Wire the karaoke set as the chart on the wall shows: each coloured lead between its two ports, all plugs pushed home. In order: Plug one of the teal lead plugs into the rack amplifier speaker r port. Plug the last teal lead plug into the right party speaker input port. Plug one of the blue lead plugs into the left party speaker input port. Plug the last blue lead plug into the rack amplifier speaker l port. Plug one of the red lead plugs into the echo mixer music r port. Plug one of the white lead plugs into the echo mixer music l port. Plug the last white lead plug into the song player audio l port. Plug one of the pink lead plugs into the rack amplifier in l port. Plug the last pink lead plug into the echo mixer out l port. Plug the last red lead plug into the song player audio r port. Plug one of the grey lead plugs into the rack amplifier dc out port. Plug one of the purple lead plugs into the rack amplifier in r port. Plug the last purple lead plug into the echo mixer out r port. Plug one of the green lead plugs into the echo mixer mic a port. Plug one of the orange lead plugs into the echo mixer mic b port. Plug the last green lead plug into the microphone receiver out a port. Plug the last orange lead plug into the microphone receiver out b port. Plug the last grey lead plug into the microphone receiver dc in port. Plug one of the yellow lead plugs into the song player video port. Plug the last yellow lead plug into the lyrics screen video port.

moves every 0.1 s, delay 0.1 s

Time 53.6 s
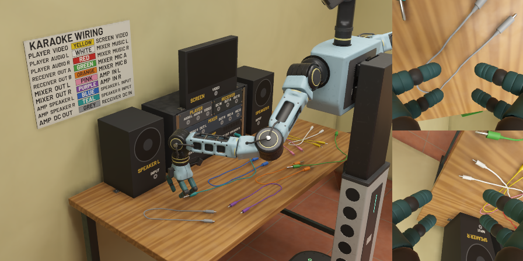C525 R677709810470595506480500402058t519463619i519537619m481537619r481464620e739623755 L491734614501600500555499416034t519525610i519475609m481475609r481525609e565675597

B500472500
B499460500
B499451500
B499447500
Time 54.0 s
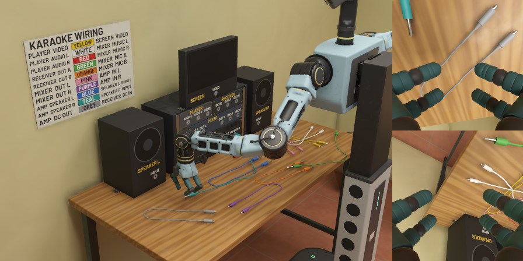C525 R683709817470595507480501402058t519463619i519537619m481537619r481464620e746623763 L497734622501600500555499416034t519525610i519475609m481475609r481525609e572675605

B500447500
B500452500
B500462500
B499475500
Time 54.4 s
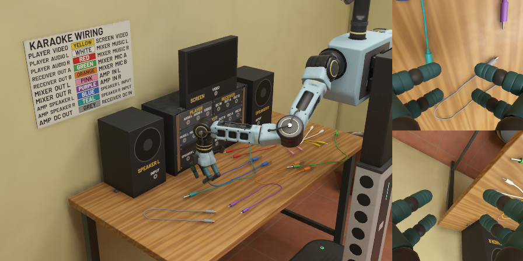C525 R701710837470595506480500402058t519463619i519537619m481537619r481464620e763623782 L515733641500600499555499416034t519525610i519475609m481475609r481525609e590675625

B500489500
hold
hold
hold
